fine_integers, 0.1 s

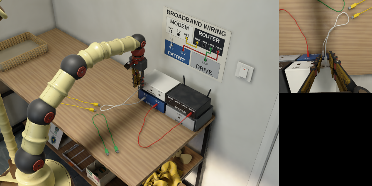R 701 275 151, 4 1 -100, -33 94 0, 25. Camera 24 -1048 1277, 36 69 -62, 89 -45 0
70084,27507,15057,-5187,30521,92,2479

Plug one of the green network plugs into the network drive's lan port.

67323,25850,17351,-3357,28958,797,2478
